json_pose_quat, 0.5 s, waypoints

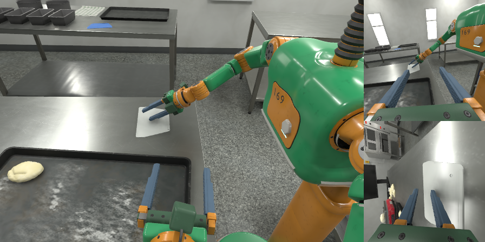R 445 -335 31, 80 -18 -57, -56 10 -82, 33. L 342 111 230, -11 -98 -15, -99 11 -2, 80. Camera 362 374 560, -5 -78 -62, -100 4 3
{"right": {"position": [0.445, -0.335, 0.031], "rotation": [0.286, -0.561, 0.685, -0.365], "gripper": 0.033}, "left": {"position": [0.342, 0.111, 0.230], "rotation": [0.483, 0.501, -0.569, 0.439], "gripper": 0.080}}

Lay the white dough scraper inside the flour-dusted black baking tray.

{"right": {"position": [0.428, -0.334, 0.029], "rotation": [0.287, -0.561, 0.687, -0.361], "gripper": 0.034}, "left": {"position": [0.343, 0.111, 0.230], "rotation": [0.482, 0.501, -0.569, 0.439]}}
